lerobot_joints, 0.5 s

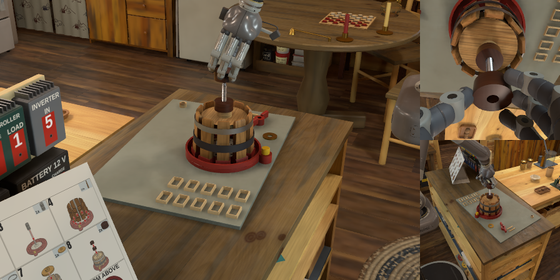R joints -4 16 1 112 -2 39 -111, 623 71 281, 31 11 -94, -17 98 6, 46, tips 0 -32 175, 30 26 177, 0 37 178, -30 24 176. Torso joints 841. Base. Camera 78 1393 806, 36 -81 -46, -91 -41 1
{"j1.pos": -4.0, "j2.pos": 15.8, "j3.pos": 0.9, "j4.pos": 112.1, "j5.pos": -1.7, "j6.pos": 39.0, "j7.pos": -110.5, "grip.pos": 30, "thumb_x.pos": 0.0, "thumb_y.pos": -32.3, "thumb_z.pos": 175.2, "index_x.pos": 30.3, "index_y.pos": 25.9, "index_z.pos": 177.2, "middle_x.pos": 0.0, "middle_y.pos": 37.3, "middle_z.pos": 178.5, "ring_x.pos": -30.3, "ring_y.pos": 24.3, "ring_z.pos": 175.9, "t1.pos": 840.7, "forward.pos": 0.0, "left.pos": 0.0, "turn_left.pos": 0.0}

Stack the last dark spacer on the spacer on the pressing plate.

{"j1.pos": -3.1, "j2.pos": 18.8, "j3.pos": 1.7, "j4.pos": 113.6, "j5.pos": 0.4, "j6.pos": 34.5, "j7.pos": -110.6, "grip.pos": 21, "thumb_x.pos": 0.0, "thumb_y.pos": -21.2, "thumb_z.pos": 172.5, "index_x.pos": 30.3, "index_y.pos": 22.9, "index_z.pos": 176.2, "middle_x.pos": 0.0, "middle_y.pos": 19.9, "middle_z.pos": 174.6, "ring_x.pos": -30.3, "ring_y.pos": 23.9, "ring_z.pos": 175.8, "t1.pos": 840.7, "forward.pos": 0.0, "left.pos": 0.0, "turn_left.pos": 0.0}
